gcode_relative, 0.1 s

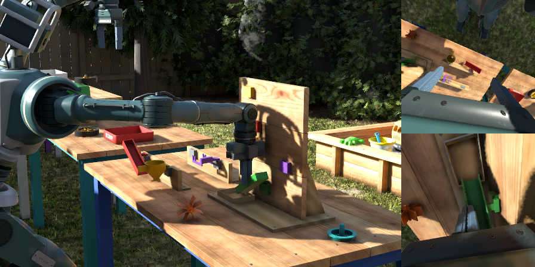R 532 -505 98, 0 -3 -100, 98 -18 1, 2. L 353 -6 498, 0 0 -100, 0 100 0, 110. Base. Camera -640 -1830 594, 59 78 -19, 80 -60 -1

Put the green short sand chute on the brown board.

T1 G91 G1 X0.3 Y0.8 Z-1.8 A0.0 B0.0 C0.0 S0.4
